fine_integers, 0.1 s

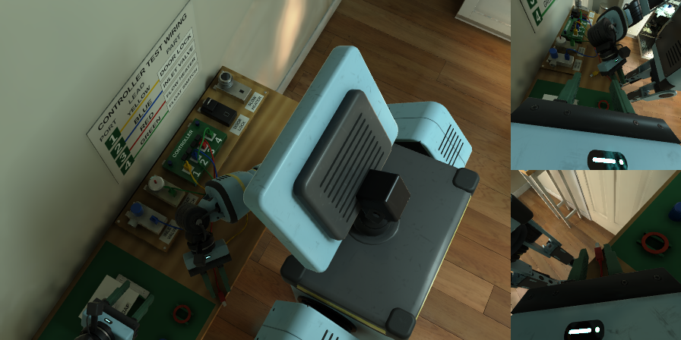R 264 197 46, -64 48 -61, 61 79 -1, 30. L 394 319 226, 1 -85 -53, -100 -1 0, 53. Base. Camera 73 360 1421, 19 -34 -92, -87 -50 1
26429,19685,4607,-7279,-21242,-3429,2964,39373,31870,22584,16183,-15973,9003,5338,0,0,0

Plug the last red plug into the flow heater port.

26140,19980,2409,-7283,-21256,-3455,2964,39385,31886,22585,16182,-15973,9006,5338,1,1,0
